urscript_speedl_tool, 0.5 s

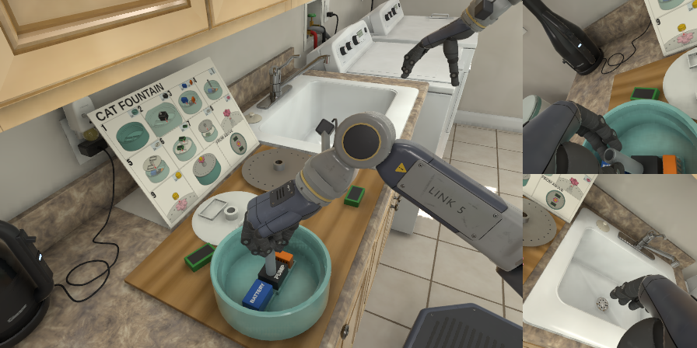R 397 296 796, 0 100 0, -77 0 64, 96, tips 15 -12 123, 21 106 124, 4 106 125, -13 107 122, -28 104 102. L -8 405 369, -5 100 1, 100 5 2, 8, tips 15 -37 124, 24 -61 125, 5 -59 125, -10 -43 56, -22 -42 51. Base. Camera 1441, -4 58 82, 100 6 0

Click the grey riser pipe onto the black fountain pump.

speedl(in_tool([0.000, 0.000, 0.000, 0.00, 0.00, 0.00]), a=5) # right
rq_move(0) # right
set_thumb([0.000, 0.000, 0.000]) # right
set_index([0.000, 0.000, 0.000]) # right
set_middle([0.000, 0.000, 0.000]) # right
set_ring([0.000, 0.000, 0.000]) # right
set_little([0.000, 0.000, 0.000]) # right
speedl(in_tool([0.001, 0.001, 0.007, 0.00, 0.00, 0.00]), a=5) # left
rq_move(255) # left
set_thumb([0.003, -0.020, -0.012]) # left
set_index([-0.001, 0.009, -0.004]) # left
set_middle([-0.001, 0.011, -0.006]) # left
set_ring([0.000, 0.000, 0.000]) # left
set_little([0.000, 0.000, 0.000]) # left
set_base([0.000, 0.000, 0.000])
